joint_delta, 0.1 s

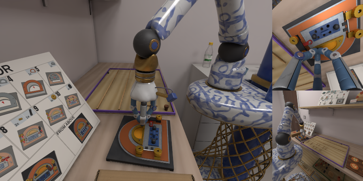R joints -39 34 -6 101 3 44 2, 450 270 51, 2 0 -100, 86 51 1, 0, tips 0 -8 148, 7 4 148, -8 4 148. Torso joints 550. Base. Camera 451 669 348, 5 -90 -42, -100 -6 1

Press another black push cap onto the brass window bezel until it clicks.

R500506501501501494500499t500505496i494497495m506497495 B500500500
